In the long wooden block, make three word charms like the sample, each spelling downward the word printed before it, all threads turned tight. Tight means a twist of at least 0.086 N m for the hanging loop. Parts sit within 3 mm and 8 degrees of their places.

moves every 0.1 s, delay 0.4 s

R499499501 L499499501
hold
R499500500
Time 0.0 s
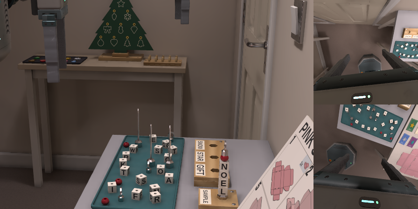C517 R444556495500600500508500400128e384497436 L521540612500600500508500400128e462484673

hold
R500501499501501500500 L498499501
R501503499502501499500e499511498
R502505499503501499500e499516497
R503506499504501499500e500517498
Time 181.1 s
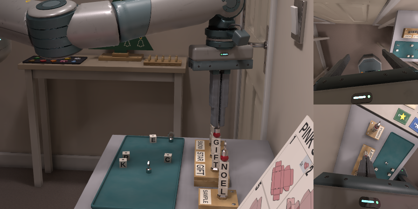C517 R534582482500600500400500493003e450526468 L520540612500600500508500400128e462484673

R498499501499572500500
R498499501499572500500
R498499501499572500500e502508505
R499498501500572500500
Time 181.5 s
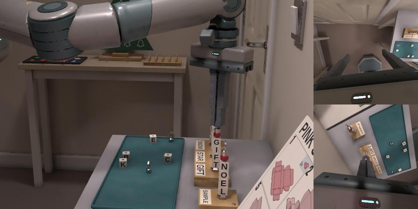C517 R534582482500600500427499569003e450527469 L521540612500600500508500400128e462484673

R499498501500572500500
R499498501500573500500
R499498501499573500500
R498498501499573500500
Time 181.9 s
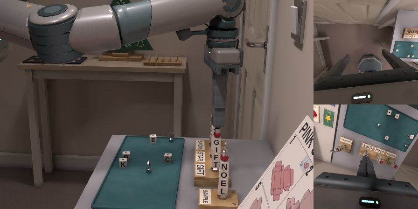C517 R534582482500600500500500600003e451529469 L521540612500600500508500400128e462484673

R498498501499572499500
R498498501500565499500
R498498501500553499500
R499498501500538500500
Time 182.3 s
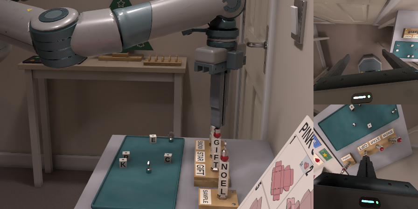C517 R534582482500600500574500568003e451531470 L521540612500600500508500400128e462484673

R499498501500525500500
R499498501500515500500
hold
hold
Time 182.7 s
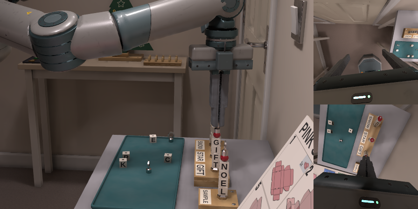C517 R534582483500600500600500504003e451533470 L520540612500600500508500400128e462484673

hold
R499498501500500500500
R499498501500496500500
R499498501500492500500
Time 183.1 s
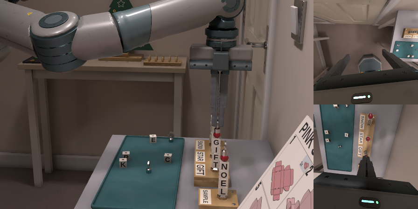C517 R534582483500600500599500486003e451533471 L521540612500600500508500400128e462484673

R499498501500492500500
R498498501500495500521
hold
hold
R499499501
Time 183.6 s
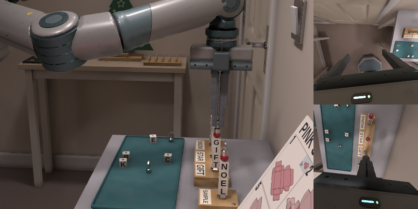C517 R534582482500600500599500490003e451533471 L521540612500600500508500400128e462484673

R499497501
R499487501
R495477502
R480478504e491488487
R463488507499501500500e475490472
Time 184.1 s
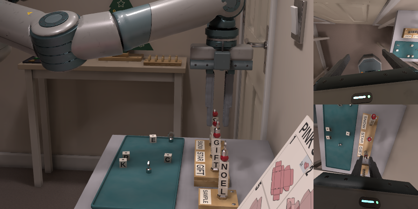C517 R534582483500600500600500494024e451533471 L520540612500600500508500400128e462484673

R447507509500502500500e462497461
R440522511e457507461
R439535512501502500500
R442542512501502501500
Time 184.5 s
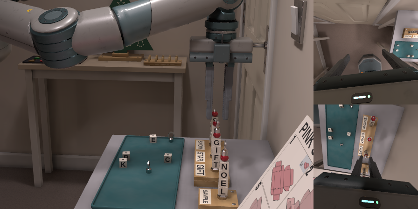C517 R533577483500600500600500494024e451530470 L521540612500600500508500400128e462484673

R447548511
R452550510501502501500
R460546508
R470537506
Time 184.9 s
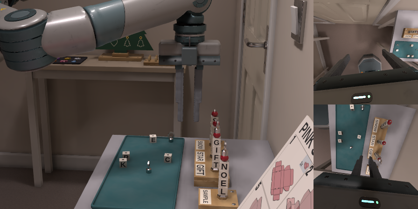C517 R515582486501600499600499492024e437531457 L520540612500600500508500400128e462484673

R482523504
hold
R497503502
R499499501500501500500
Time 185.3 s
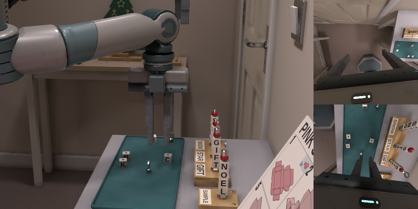C517 R500598489501600499599499490024e424536449 L520540612500600500508500400128e462484673

hold
hold
hold
R499504502
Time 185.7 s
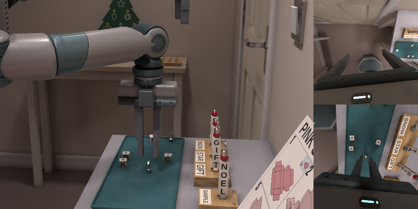C517 R495604490500600500599500490024e421537447 L521540612500600500508500400128e462484673

R500510502
R499514502
R499514501
R499512501
R499509501
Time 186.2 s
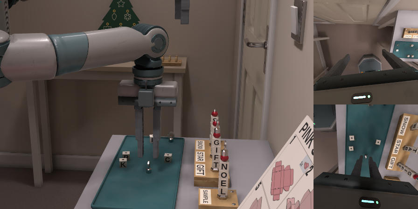C517 R495604490500600500599500489024e421537447 L520540612500600500508500400128e462484673

hold
hold
hold
R499499501500500500476
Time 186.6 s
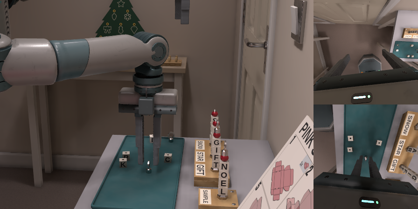C517 R496609490500600500599500489024e421539448 L521540612500600500508500400128e462484673

hold
hold
hold
hold
